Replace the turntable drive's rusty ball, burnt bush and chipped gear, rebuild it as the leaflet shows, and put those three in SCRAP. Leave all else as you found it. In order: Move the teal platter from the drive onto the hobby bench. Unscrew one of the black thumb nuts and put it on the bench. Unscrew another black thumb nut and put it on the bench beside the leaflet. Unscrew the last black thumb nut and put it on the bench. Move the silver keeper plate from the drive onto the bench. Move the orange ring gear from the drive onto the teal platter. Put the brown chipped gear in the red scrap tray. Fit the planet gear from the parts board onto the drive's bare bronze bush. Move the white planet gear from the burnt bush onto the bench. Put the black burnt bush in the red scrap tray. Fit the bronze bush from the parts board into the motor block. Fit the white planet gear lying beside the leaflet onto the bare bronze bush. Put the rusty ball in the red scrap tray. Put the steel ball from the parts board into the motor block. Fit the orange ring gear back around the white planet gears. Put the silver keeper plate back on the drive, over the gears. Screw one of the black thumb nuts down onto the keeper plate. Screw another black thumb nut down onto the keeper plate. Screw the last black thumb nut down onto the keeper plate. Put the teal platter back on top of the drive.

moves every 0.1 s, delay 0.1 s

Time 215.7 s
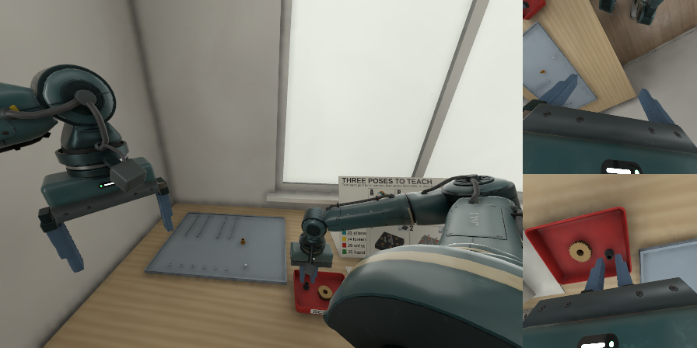C524 R534631352500600500400500505028e596547323 L447558310500600500426500433110e407520249

R463486534499465500500
R453495543499455500500
R448501546500450500500e449527535
R448503547501449500500
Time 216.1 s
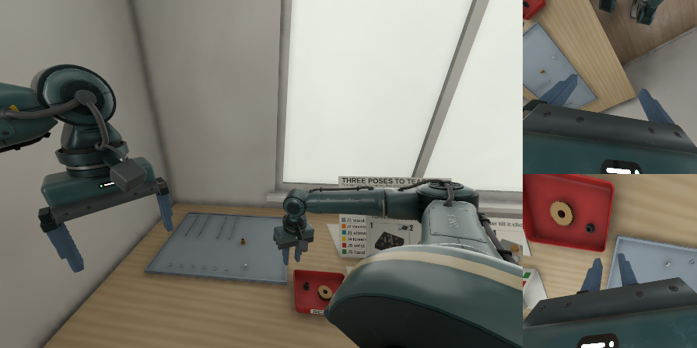C524 R518626367500600499411499454029e581557335 L447558310500600500426500433110e407520249

R448503547501449500500
R449506546500450500500
R451507544501453500500
R455510541501456500500
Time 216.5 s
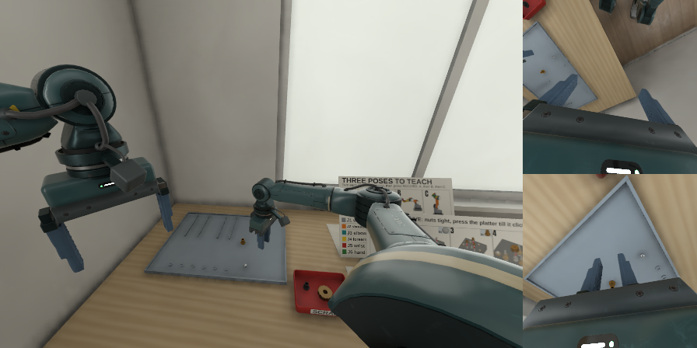C524 R497628386500600498464498407029e554564344 L447558310500600500426500433110e407520249

R465514533501465500500
R476520523501476500500
R488517513502487500500
R496509505502494500500
